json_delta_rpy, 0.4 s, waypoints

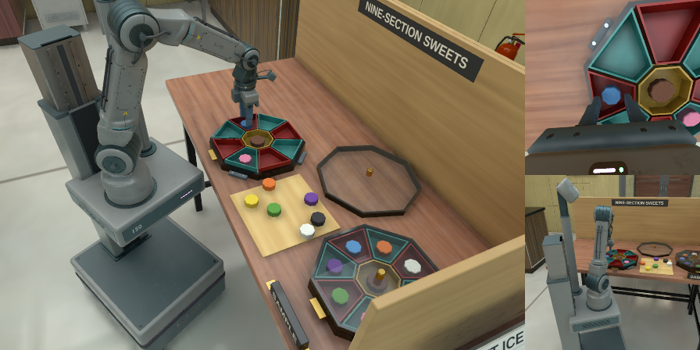R 196 402 57, 0 1 -100, 90 -43 -1, 43. Base. Camera 914 -368 790, -46 56 -69, 75 66 3

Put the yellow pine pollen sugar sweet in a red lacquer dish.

{"arm": {"position": {"x": 34.6, "y": -33.9, "z": 29.4}, "rotation": {"roll": 0.0, "pitch": 0.1, "yaw": 0.0}, "grip": 0.49}, "base": {"forward": 0.1, "left": 0.0, "turn_left": 0.0}}
